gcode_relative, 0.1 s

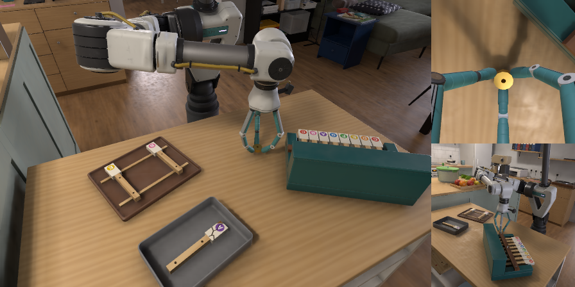R 544 -26 22, -1 0 -100, 92 -39 -1, 23, tips 0 -17 199, 16 9 199, -16 9 199. Base. Camera 1036 -367 536, -70 29 -65, 39 92 0

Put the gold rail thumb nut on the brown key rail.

G91 G1 X5.6 Y6.2 Z16.6 A0.0 B0.0 C0.5 S8.1
